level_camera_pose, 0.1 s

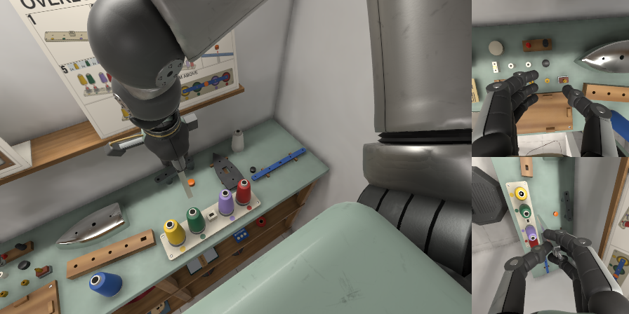R -135 366 295, -13 94 31, -49 -33 81, 5, tips 0 -6 144, 23 -1 144, 0 17 147, -23 1 144. L -641 602 115, -12 95 27, 91 0 41, 39, tips 0 29 145, 23 -28 146, 0 -28 146, -23 -28 147. Base. Camera 754, 0 78 63, 100 0 0
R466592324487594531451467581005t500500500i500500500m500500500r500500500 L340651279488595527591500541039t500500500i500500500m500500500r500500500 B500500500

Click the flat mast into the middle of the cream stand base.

R476598325490597522449476583000t500508497i500501500m500488496 L340651279488595527591500541040r500501500
